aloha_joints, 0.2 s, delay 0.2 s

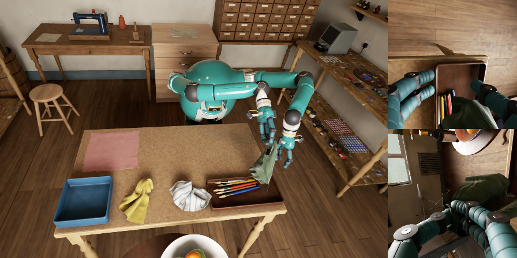R joints 139 25 -70 67 51 -85 -109, 680 99 347, 86 0 -50, -50 0 -86, 0, tips 0 -3 143, 12 6 145, -12 7 146. L joints 143 70 -111 88 -74 67 43, 636 241 148, 31 -1 -95, 95 0 31, 49, tips 0 34 146, 12 -32 147, -12 -32 147. Torso joints 373. Base. Camera 1262 -337 1000, -71 14 -69, 13 99 7
[2.497, 1.221, -1.943, 1.535, -1.293, 1.167, 0.744, 0.39, 0.000, 0.034, 0.146, 0.012, -0.032, 0.147, -0.012, -0.032, 0.147, 2.430, 0.436, -1.230, 1.171, 0.891, -1.486, -1.895, 0.00, 0.000, -0.003, 0.143, 0.012, 0.006, 0.145, -0.012, 0.007, 0.146, 0.373, 0.000, 0.000, 0.000]

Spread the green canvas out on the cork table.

[2.497, 1.221, -1.943, 1.534, -1.293, 1.167, 0.744, 0.39, 0.000, 0.033, 0.146, 0.012, -0.032, 0.147, -0.012, -0.032, 0.147, 2.433, 0.436, -1.230, 1.170, 0.888, -1.485, -1.895, 0.00, 0.000, 0.011, 0.135, 0.012, -0.007, 0.139, -0.012, -0.007, 0.139, 0.373, 0.000, 0.000, 0.000]
